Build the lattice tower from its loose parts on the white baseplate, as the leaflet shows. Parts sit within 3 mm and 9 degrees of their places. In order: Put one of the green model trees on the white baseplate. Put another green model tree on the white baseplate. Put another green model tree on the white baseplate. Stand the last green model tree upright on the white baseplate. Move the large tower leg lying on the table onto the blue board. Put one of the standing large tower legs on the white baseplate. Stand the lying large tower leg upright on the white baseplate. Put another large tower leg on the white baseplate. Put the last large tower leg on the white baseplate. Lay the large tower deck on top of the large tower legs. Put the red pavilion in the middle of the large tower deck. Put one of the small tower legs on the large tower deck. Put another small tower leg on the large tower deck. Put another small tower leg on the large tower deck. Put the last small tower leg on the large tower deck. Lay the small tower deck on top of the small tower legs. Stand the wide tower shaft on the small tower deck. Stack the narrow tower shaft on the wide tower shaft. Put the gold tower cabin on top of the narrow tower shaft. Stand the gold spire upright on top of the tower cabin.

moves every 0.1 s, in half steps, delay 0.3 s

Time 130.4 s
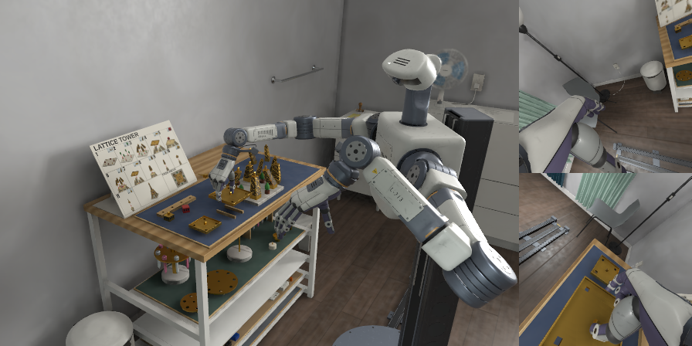C523 R470672610505599508444510418038t515510624i515583625m507543565r491540558l479540553e549625668 L527623463500600500600500501096t515512623i521394624m504394625r487393622l472396602e603618414

R547464603
R548480607
R546488607r500502499
R544494605
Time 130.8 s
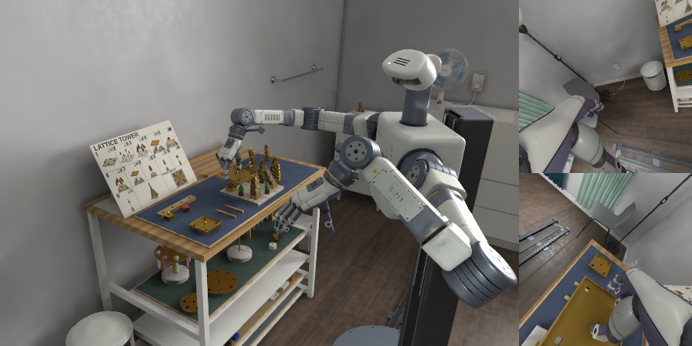C523 R477658626505599508444510418039t515510624i514583625m507545563r490541556l478541551e556618677 L527623463500600500600500501096t515512623i521394624m504394625r487393622l472396602e603618414

R543496598e563484534
R533508573
R521518550
R512520525
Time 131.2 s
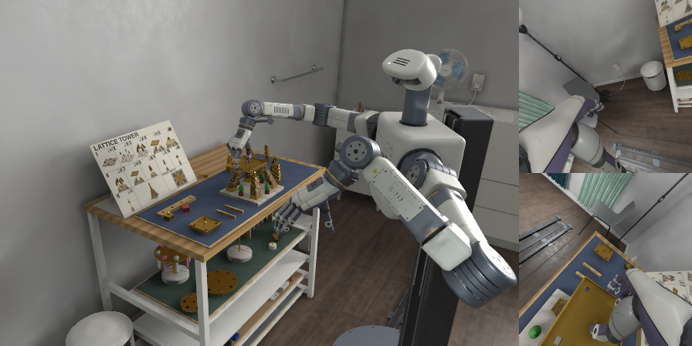C523 R486656646505600508444510418039t515510624i514583625m507545563r490543556l478542551e570617686 L527623463500600500600500501096t515512623i521394624m504394625r487393622l472396602e603618414

hold
hold
hold
R500506498
